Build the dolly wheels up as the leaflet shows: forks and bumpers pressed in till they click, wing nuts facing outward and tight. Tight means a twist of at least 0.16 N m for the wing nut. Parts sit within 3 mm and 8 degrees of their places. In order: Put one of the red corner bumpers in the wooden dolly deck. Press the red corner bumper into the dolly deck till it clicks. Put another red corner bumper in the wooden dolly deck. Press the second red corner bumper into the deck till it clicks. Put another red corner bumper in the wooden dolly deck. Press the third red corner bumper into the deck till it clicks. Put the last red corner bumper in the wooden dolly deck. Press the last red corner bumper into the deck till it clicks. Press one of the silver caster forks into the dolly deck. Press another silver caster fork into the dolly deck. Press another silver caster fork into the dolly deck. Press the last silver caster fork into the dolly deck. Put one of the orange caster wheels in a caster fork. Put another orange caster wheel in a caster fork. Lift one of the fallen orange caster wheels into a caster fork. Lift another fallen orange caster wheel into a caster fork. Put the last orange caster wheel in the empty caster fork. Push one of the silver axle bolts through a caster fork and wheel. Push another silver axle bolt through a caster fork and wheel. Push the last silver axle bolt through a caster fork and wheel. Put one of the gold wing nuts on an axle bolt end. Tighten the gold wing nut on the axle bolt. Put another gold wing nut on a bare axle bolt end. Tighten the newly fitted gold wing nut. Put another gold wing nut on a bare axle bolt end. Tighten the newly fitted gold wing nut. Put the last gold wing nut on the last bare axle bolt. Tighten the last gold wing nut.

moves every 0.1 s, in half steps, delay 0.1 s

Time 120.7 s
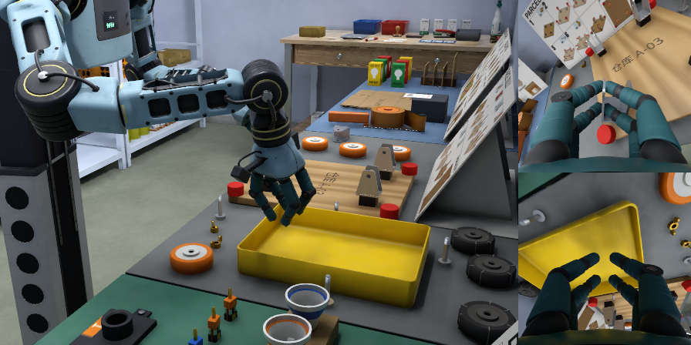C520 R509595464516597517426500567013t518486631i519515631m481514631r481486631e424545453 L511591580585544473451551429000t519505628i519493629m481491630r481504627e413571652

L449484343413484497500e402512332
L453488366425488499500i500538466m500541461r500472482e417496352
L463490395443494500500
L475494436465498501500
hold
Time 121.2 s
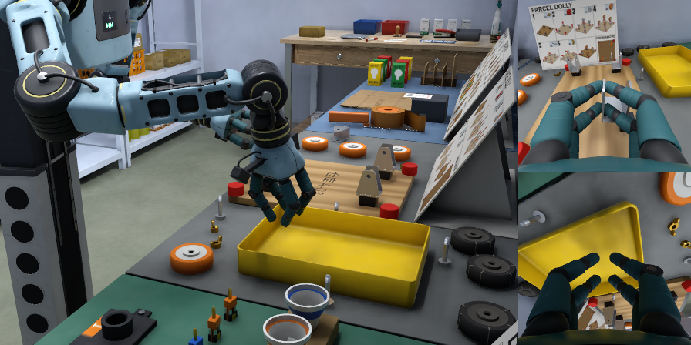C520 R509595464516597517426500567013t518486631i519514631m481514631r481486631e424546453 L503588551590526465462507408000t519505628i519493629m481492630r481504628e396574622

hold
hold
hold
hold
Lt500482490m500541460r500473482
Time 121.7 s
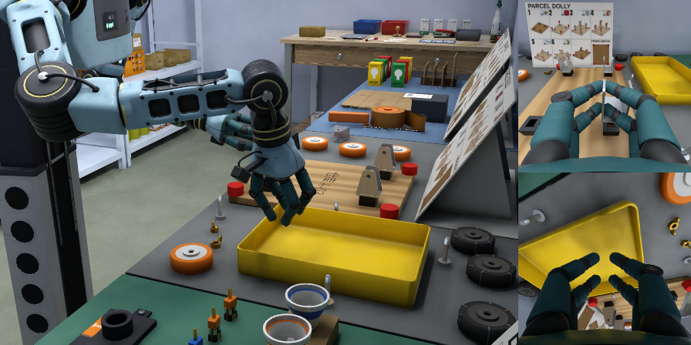C520 R509595464516597517426500567013t518486631i519514631m481514631r481486631e424546453 L501588547590523463462500408000t519505628i519493629m481492630r481504628e394573618

L498500502
hold
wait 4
L499498504498500498500
L499498506t500482491i500538465m500541459r500473483
hold
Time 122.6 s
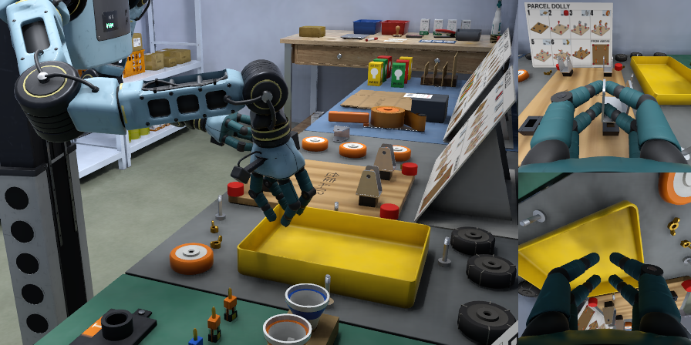C520 R509595464516597517426500567013t518486631i519515631m481514631r481486631e424546453 L501588547590523463462500408000t519505628i519493629m481492630r481504628e394573618

hold
hold
L502524502499496506500
L506548501498494512500
L508560499498494514500
L506556501e509500483
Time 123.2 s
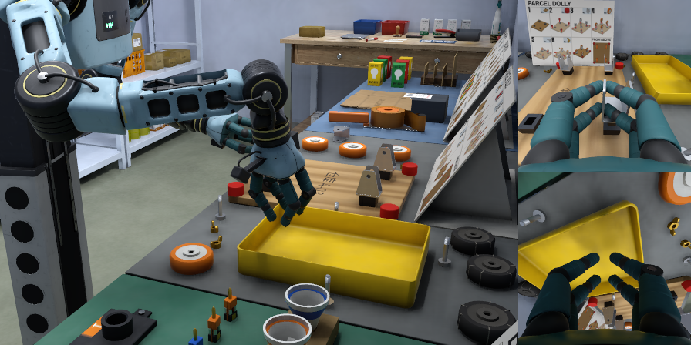C520 R509595464516597517426500567013t518486631i519514631m481514631r481486631e424546453 L502590547590524464463499407000t519506628i519493629m481492630r481504628e393573616

L502546500497498506500e509502491
L500542502e509502497
L497540504e507502497
L500544502500500502500m500541458r500473484e510504500
L498530502e510504501
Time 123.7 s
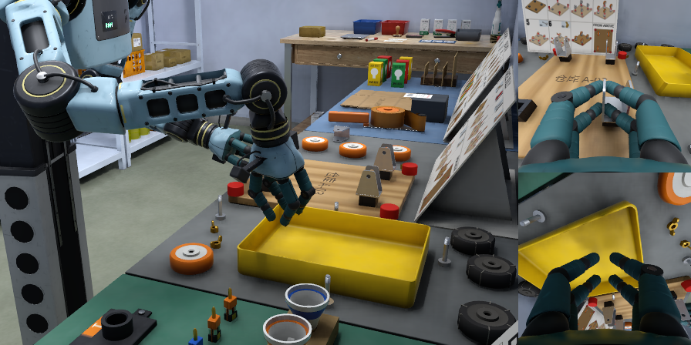C520 R509595464516597517426500567013t518486631i519515631m481514631r481486631e424546453 L503601547589528465465496407000t519506628i519493629m481492630r481504628e395573614

hold
Lt500478485i500536470m500537469r500467472
hold
hold
hold
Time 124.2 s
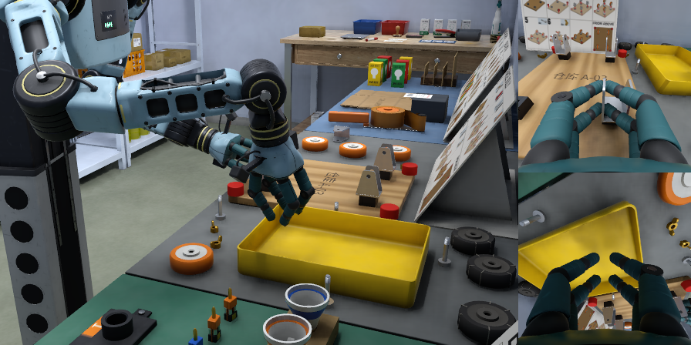C520 R509595464516597517426500567013t518486631i519514631m481514631r481486631e424546453 L503602547590527465464496407000t519505628i519493629m481492630r481504627e396573614

L499510506502500500500
L499506506500500500500
L499506506500500498500
L499508506
L499512506
L499518506
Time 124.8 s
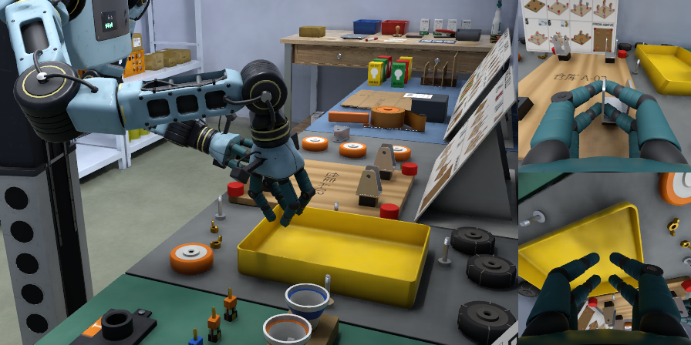C520 R509595464516597517426500567013t518486631i519515631m481514631r481486631e424546453 L503602547590526465464496407000t519505628i519493629m481492630r481504627e395573614

hold
L499518506
hold
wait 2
L499512506500500500500
L499506504
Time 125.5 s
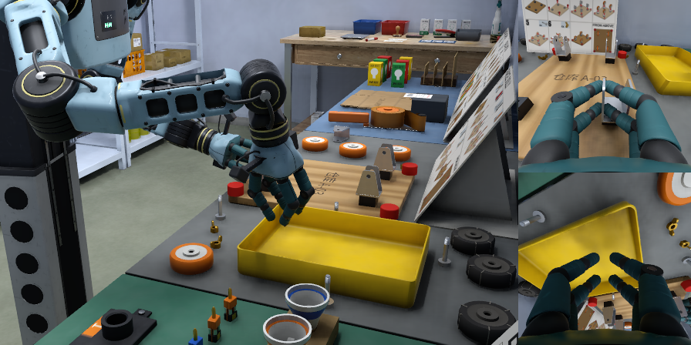C520 R508595464516597517426500567013t518486631i519514631m481514631r481486631e424546453 L503602547590525465464496407000t519505628i519493629m481492630r481504627e395573614

L499506504500500498500
L499508504
L499514504
L499520504
hold
